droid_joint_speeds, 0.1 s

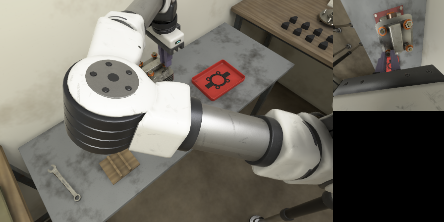R joints -55 111 93 110 72 79 -143, 705 -13 977, 1 0 -100, 100 -1 1, 12. Torso joints 647. Base. Camera 305 287 1458, 45 -32 -84, -63 -77 -4

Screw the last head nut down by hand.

[0.00, -0.02, -0.01, 0.00, 0.01, 0.02, 0.16, 1.00, 0.000, 0.000, 0.000, 0.00]
